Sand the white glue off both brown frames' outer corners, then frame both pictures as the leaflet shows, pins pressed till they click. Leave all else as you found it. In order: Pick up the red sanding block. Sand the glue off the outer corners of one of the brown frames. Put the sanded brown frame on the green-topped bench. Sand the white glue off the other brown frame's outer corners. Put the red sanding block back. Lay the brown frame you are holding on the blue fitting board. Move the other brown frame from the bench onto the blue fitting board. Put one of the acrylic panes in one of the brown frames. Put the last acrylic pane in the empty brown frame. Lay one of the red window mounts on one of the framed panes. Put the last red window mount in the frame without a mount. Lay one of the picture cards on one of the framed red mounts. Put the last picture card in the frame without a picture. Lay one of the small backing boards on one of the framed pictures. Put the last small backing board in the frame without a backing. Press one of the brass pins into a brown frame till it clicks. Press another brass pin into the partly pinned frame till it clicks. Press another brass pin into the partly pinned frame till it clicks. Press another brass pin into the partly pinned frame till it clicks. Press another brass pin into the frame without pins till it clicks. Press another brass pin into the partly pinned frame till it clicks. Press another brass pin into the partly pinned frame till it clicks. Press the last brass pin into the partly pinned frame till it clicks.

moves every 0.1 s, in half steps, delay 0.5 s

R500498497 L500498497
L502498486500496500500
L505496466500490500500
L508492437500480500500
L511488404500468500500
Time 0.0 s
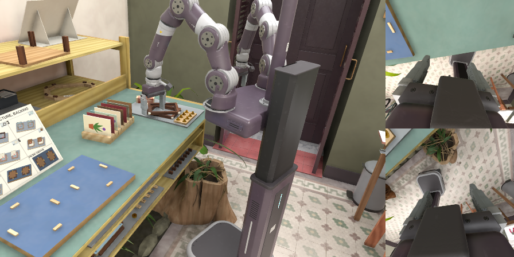C527 R579644675500600499569500572094e588527640 L464638561499600500569501572094e495522543

L515488382500458500500
L516488371499452498500
R502498499 L515486372499450498500
L514486378499450498500
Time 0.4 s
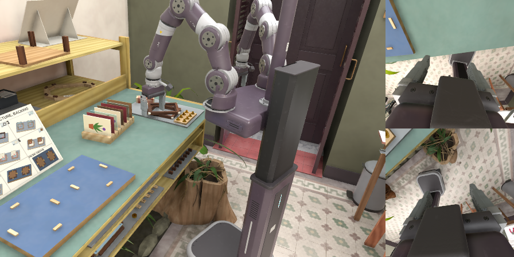C527 R579644675500600499569500572094e588527640 L464637556499600500565500576094e496521541

L512490399497458500500
L511494427497468500500
L506496458497482500500
L504496482497492500500
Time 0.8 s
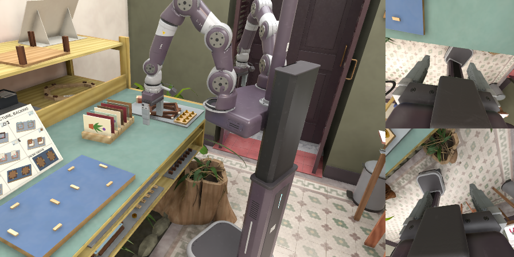C527 R579644675500600499569500572094e588527640 L467635531500600501538499592094e498517527

hold
hold
hold
L500500497
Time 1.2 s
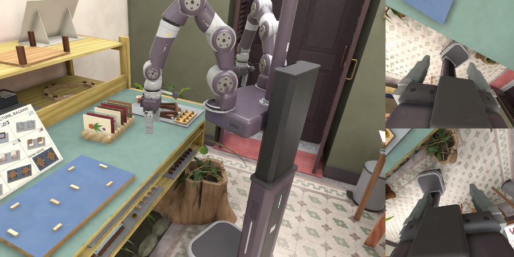C527 R579644675500600499569500572094e588527640 L469633512500600501511499599094e501515516

B501501500
B507504500
B518509500
B531516500
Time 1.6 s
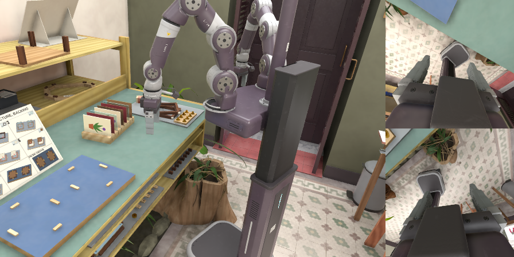C527 R579644675500600499569500572094e588527640 L470633511500600500509500600094e502515515

B541521500
B549526500
B553528500
B553528500
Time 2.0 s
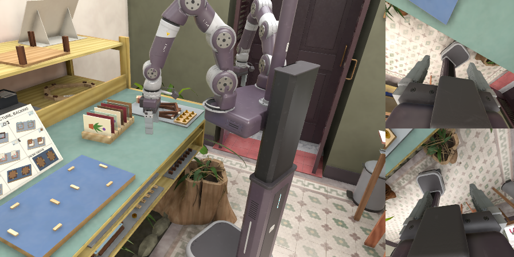C527 R578643675500600499569501572094e587527640 L468633511499600500509500600094e500515516

B552527500
B548525500
B540521500
B529516500
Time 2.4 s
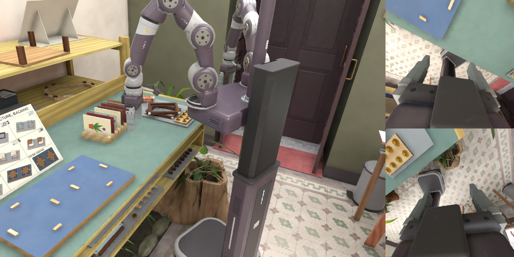C527 R557644682500600499569500572094e568527646 L447633517500600500509500600094e482515521

B518510500
hold
hold
hold
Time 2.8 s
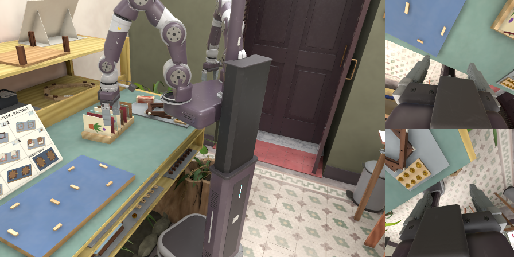C527 R533644689500600499569500572094e544527653 L423633524500600500509500600094e458515528

hold
hold
hold
hold
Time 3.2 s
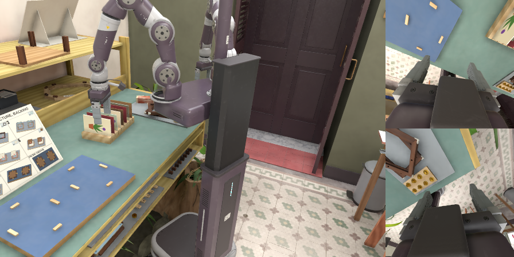C527 R526643690501600499569500572094e535526655 L416634526500600500509500600094e449515530

hold
hold
R503500498 L503500498
R502510499e500512500 L502510499e500512500
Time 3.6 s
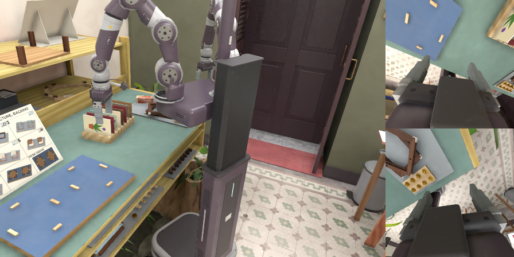C527 R527644690500600499569500572094e535527655 L417633526500600500509500600094e449515531

R500526500e500528500 L500526500e500528500
R500540500e498540501 L500540500e498540501
R502550499e499548506 L502550499e492548499
R502548499e498546504 L502548499e494546499
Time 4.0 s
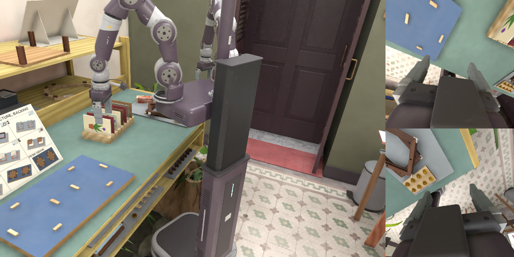C527 R527644690500600499569500572094e535527655 L417633526500600500509500600094e449515531

R502542499e498542501 L502542499e498542501
R502538499e500540500 L502538499e500540500
R502540499e500542500 L502540499e500542500
R502540499e499542498 L502540499e500542500
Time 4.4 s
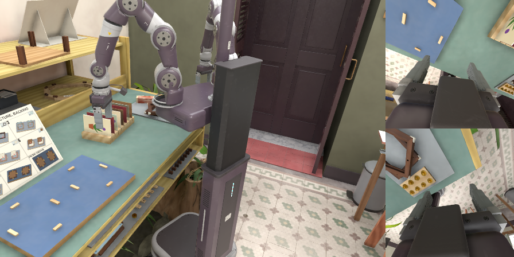C527 R526651691500600499569500572094e535532656 L416640526500600500509500600094e448520531

R500532497e501536494 L502534499e506538501
R500518497e501526492 L502520499e511526502
R502504499
hold
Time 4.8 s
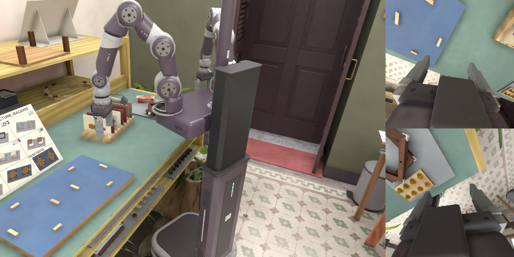C527 R526660691500600499569500572094e535542656 L416650526500600500509500600094e447530530

hold
hold
hold
R481500504502494503485
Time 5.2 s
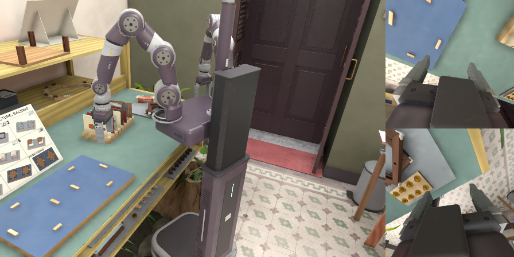C527 R526666690500600499569500572094e535549655 L416656526500600500509500600094e448538531

R456502511502484506500
R421504521506474511500
R391504528509466516500
R372504533512460519500
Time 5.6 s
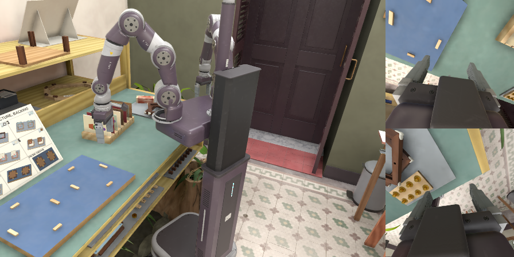C527 R526666690500600499569500572094e535549655 L416656526500600500509500600094e448538531

R363504534511458522500
R362504535512460523500
R365504536513462525500
R362502535515462526500
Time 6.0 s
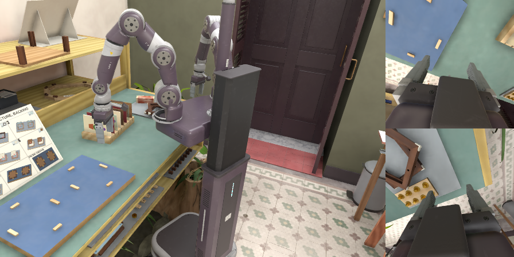C527 R514667694495600502558502581079e531551656 L417656526500600500509500600094e448538531

R362500535516464525500
R363502534516466525500
R365504533517466527500
R384508529515472524500
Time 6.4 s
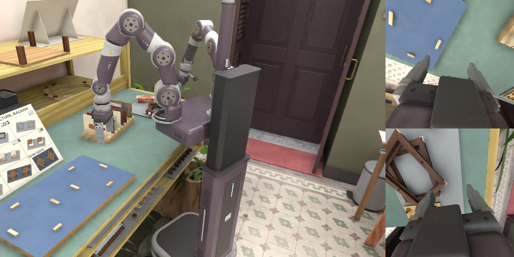C527 R485669701479598506532501595079e520558658 L416656526500600500509500600094e448538531

R405514523512480519500
R439516515508490514500
R469514508506496508500
R491506502 L503498498
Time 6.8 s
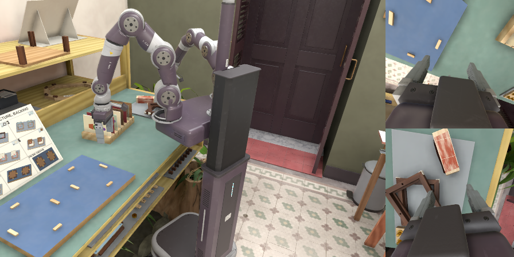C527 R455670709461592508506494600079e509570661 L416656526500600500509500600094e448538531

R500502500
hold
hold
hold
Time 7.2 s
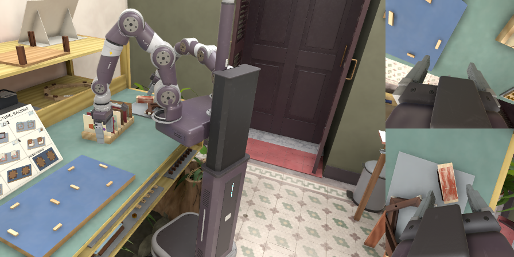C527 R437674713450586508494487599079e502583663 L416656526500600500509500600094e448538531

hold
hold
R504496499
hold
hold
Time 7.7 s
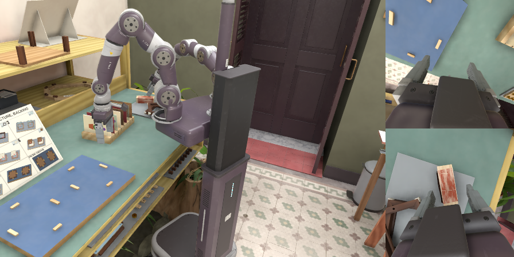C527 R437674713449586509494486599079e501585663 L416656526500600500509500600094e449538530

R502498499
hold
R500504497500500500493
R501512494
R498524491500498500500
R493532490
R488536494
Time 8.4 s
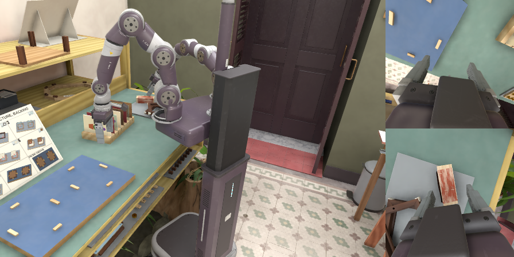C527 R437674713449586509494486599079e501585663 L416656526500600500509500600094e449538530

R483536498
R484532502
R488522501
R493512500
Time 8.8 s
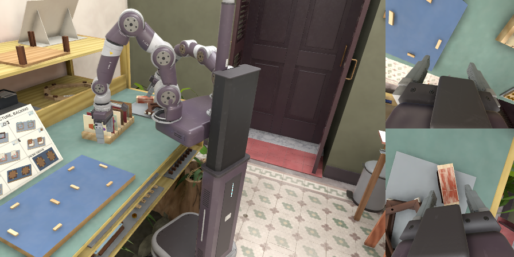C527 R436677712450586509493486599072e501587663 L416656526500600500509500600094e449538530

hold
hold
R503498500500500500460
R503498500500500500460
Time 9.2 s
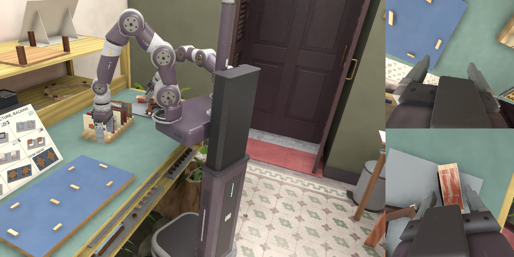C527 R433685712450586508493486599072e498595664 L416656526500600500509500600094e449538530

R502498499500500500460
R503500498500500500490
R502502499500500500490
R502502499500500500490
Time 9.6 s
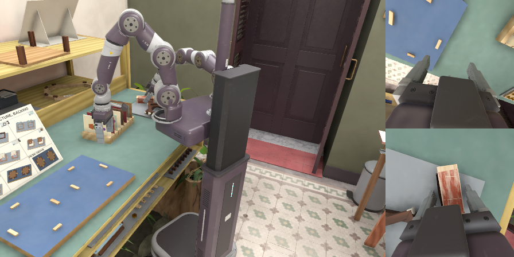C527 R432687712450586509493486599072e498597664 L416656526500600500509500600094e449538530

hold
hold
hold
hold
R502482499 L502500519500502500460
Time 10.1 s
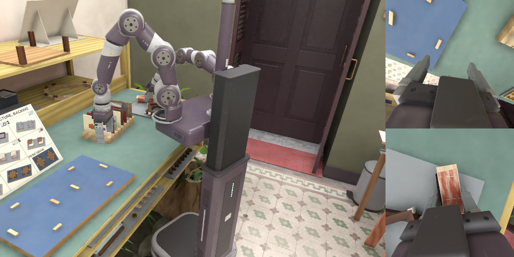C527 R432687712450586508493486599051e498597664 L416656526500600500509500600094e448538531

R502460499 L502502543500504500460
R503436500 L505504574500506500460
R506428498 L508506598500508500500
R522442496500498497500 L517508614500510500500
R543466491500498493500 L528510621503510500500
R576472486502496486500 L539510623503508500500
R603466481503492480500 L549510616503508500500
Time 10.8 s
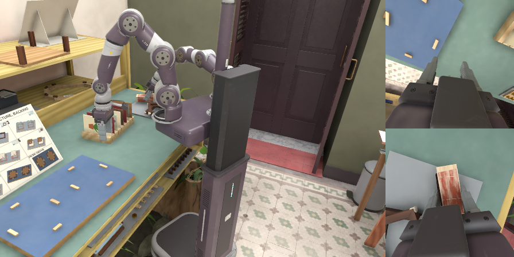C527 R432683712450586509493486599051e498594663 L416657530500600500511500599054e448538533

R620462473502492479500 L557510614503508500500
R627464470501492477500 L562510611
R633470471501492474500 L565510611503504498500
R635478470500492473500 L566512613
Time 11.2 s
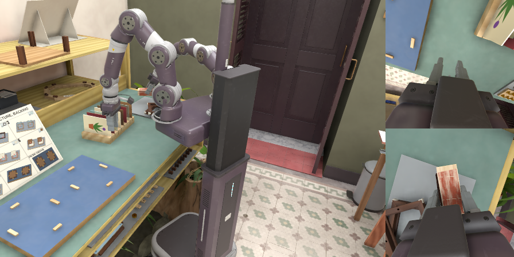C527 R436672711452587508492486599051e501582662 L419659554500600499517501598034e448539546

R635484470497492472500 L565512614502498499500
R635484467497492475500 L563510612503496500500
R635484464495494476500 L565510611504492499500
R633482464495496476500 L567512610503488498500
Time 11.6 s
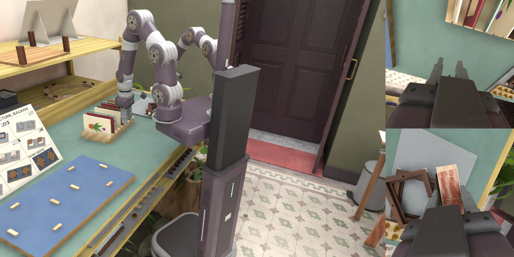C527 R460665706464593508485485598051e511565658 L430661579499600499522501598034e452541561

R625480464493496478500 L564512610502484499500
R614482465493496480500 L562512611502482499500
R589484472495498484500 L563512612504480499500
R560488480496500488500 L564512610504476499500
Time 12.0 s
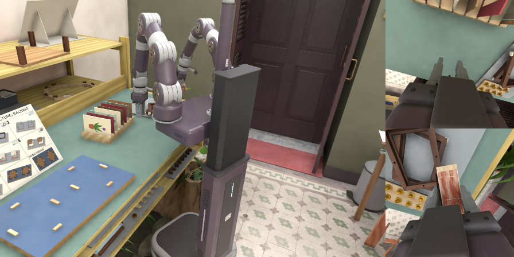C527 R488661700480598506477489597051e522554654 L444664603499600499522502598034e460545576

R530492487 L564512610502474499500
L560512608502474499500
R500498497 L552518591503476500500
R500498497 L540524567504480499500
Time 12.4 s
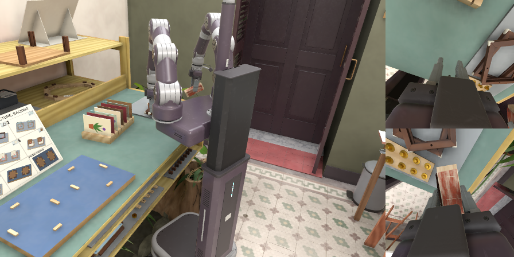C527 R515657693494600502473497596051e532547649 L457666628499600498511502599034e468553590

L524522539503488498500
L512516519502494499500
L504510505
hold
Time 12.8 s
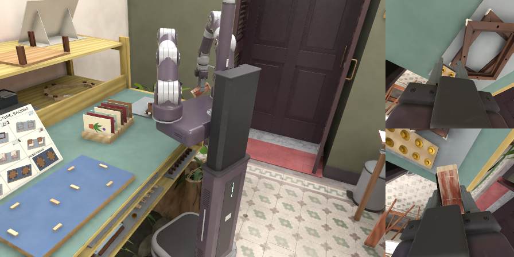C527 R523656691500600500473500596051e535545647 L471669652500600498492501600034e476565602

hold
hold
hold
hold
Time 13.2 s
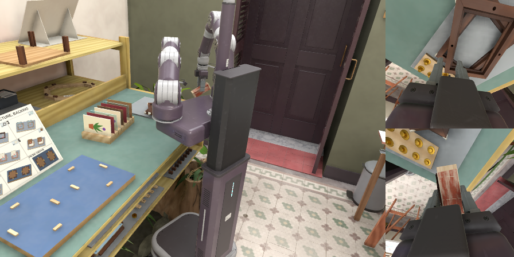C527 R523656691500600500473500596051e535545647 L477674662500600499482501598034e479574608

R498496494 L499496496
L498496494
L499496496
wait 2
L502510496
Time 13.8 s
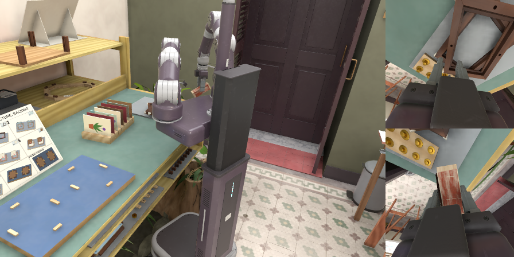C527 R523656691500600500473500596051e535545647 L477674662500600499482501598034e479575608

L502520496
L501532494
L501538494
L502530496503500500500
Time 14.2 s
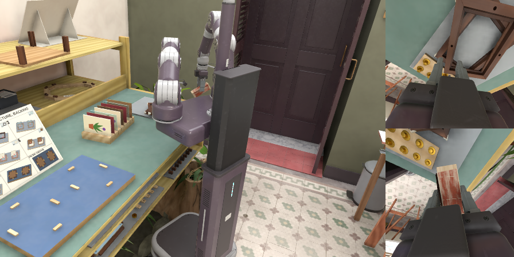C527 R523656691500600500473500596051e535545647 L477674662500600499482501598034e479574608

L502522496
hold
hold
L500498497
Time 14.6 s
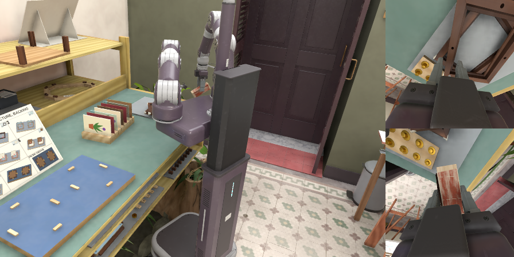C527 R523656691500600500473500596051e535545647 L477680662500600499482501598034e479577609

L500498497500500500467
hold
hold
hold
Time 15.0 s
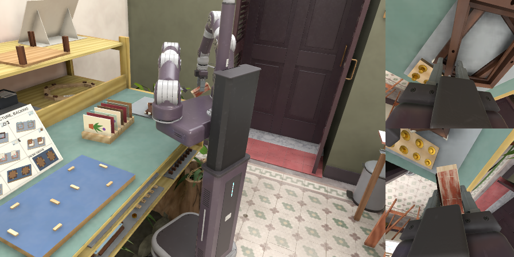C527 R523656691500600500473500596051e535545647 L477684662500600500482500598034e479580610

hold
hold
L499484498
L498470497
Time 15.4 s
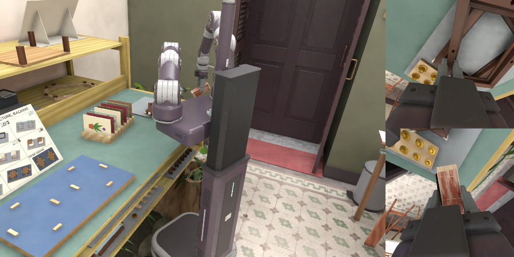C527 R523656691500600500473500596051e535545647 L477684662500600500482500598015e479580610

L494472495500510500500
L488480491500524500500
L480480490502544499500
L472476486502560499500
L467474479501570502500
L465470479501574502500
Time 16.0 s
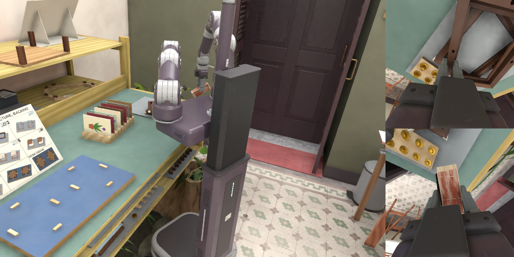C527 R523656691500600500473500596051e535545647 L477680662500600500483500599015e479578609

L466470481500576500500
L466470481500574500500
L464470482500576500500
L463470480500576500500
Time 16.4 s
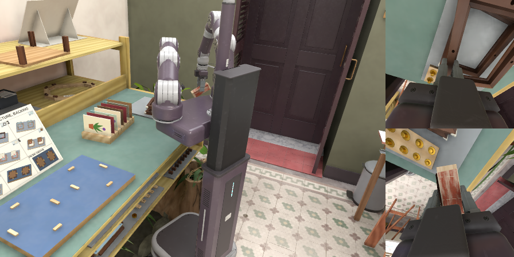C527 R523656691500600500473500596051e535545647 L472676659501600500520499598015e477574607

L466470481501574502500
R499498498502498499500e496496508 L465470479501576502500e493488490
R494504505508492501500 L465470479500576500500
R484512515521486505500 L463470480502574499500
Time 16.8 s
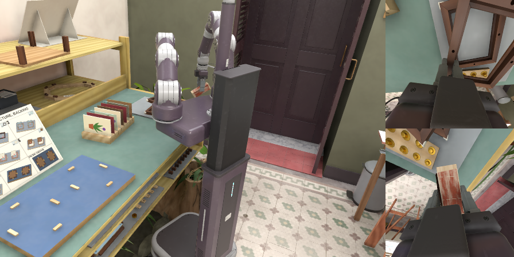C527 R523656691500600500473500596051e535545647 L465670655500600500570499571015e472568604

R469520525536474508500 L464472482502574499500
R459522533546466508500 L467472482502572499500
R461514531543468508500 L472476483500560500500
R467506522535474507500 L480482487500544500500
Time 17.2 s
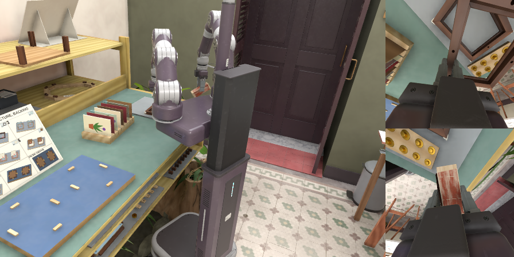C527 R522656691500600501471499596051e535544648 L457664651500600500598501521015e469563600

R472502516531478505500 L484486489500534500500
R471502514531478505500 L484484489502534499500
R458500511536472505500 L480482487502544499500
R439498508544462509500 L471480484502558499500
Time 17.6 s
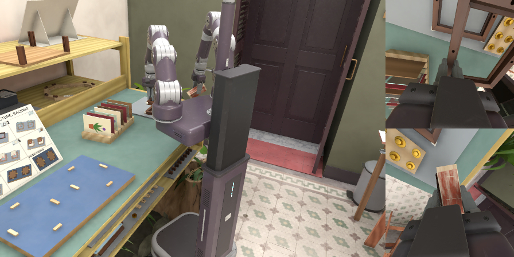C527 R516661697492596526454473585051e533546647 L449658648500600500594500467015e465559596

R424494499546454515500 L467482482500568500500
R410490480544444522500 L466486481500574500500
R401488457536438528500 L466488481502576499500
R397488432525436531500 L466488481502574499500
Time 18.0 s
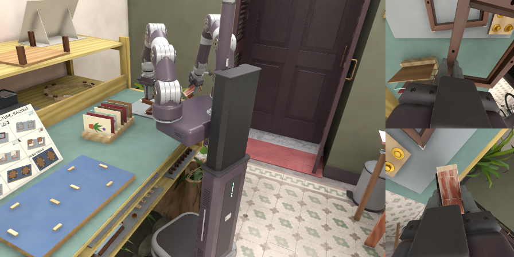C527 R509662702482587545442453567051e531549647 L445655646500600500581500441015e463557594

R400486410515432536500 L465490479500574500500
R411486390506430538500 L465490479500576500500
R425486376499432538500 L466490481502574499500
R440486365491432539500 L467490482502570499500
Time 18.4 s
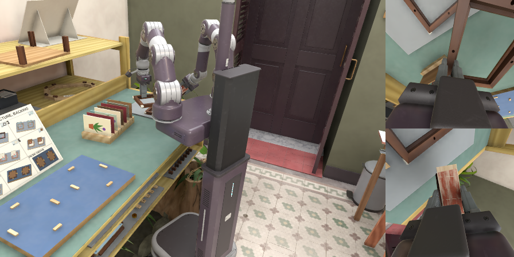C527 R492662700453566559433430524051e528555649 L438652642500600500541500409015e460555591

R459482361485430536500 L472492483500558500500
R478480357481428534500 L480494487500542500500
R498476360478430531500 L490494493500524500500
R514474365477430529500
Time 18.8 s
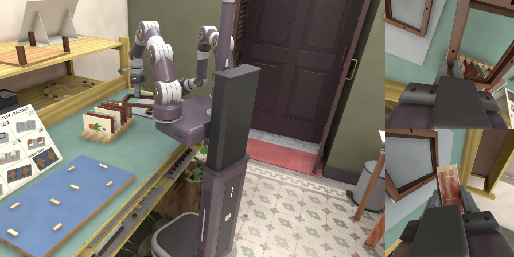C527 R472659681416544531450414488051e525564653 L430650639500600500484500401015e456554588

R521474375475434526500e515560429 L500498497498502501500e500500503
R522476392477442522500 Le498496504
R511476404480452517500 L504498495500500500500
R485484439487472510500
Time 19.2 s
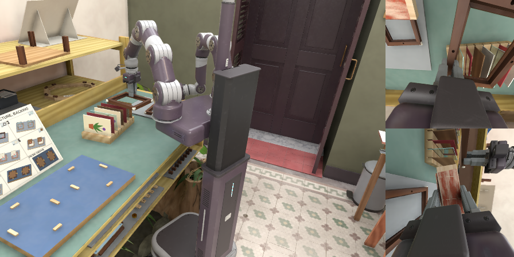C527 R464655652404521481483403482051e523574658 L425649636500600500448501414015e453554586

R470494470494486505500
R470496487
R481498494
R494498495 L502496496
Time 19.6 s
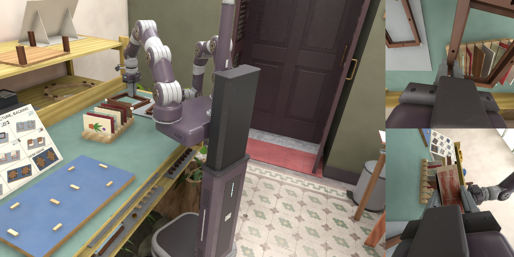C527 R467650627420497440506400497051e522584651 L425649636500600500446500416015e453553586

hold
hold
hold
hold
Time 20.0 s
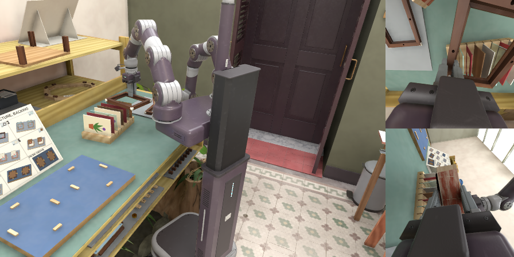C527 R461649622426492433509400502051e515587648 L425649636500600500446500416015e453553586

hold
R502500499 L503498498
R503500500
hold
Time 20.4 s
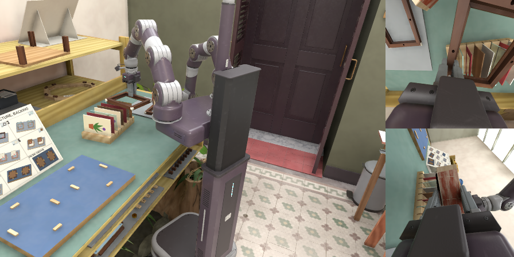C527 R461649621426492433509400502051e515587647 L425649636500600500446500416015e453553586

hold
hold
R494496519
R485496556
R487498542
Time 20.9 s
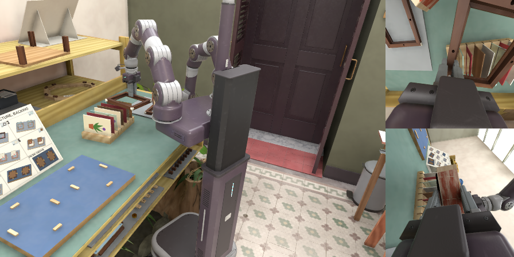C527 R461649622426492433509400501051e515587647 L425649636500600500446500416015e453553586

R500498473500502500500
R511496414
R517496395
R508498440
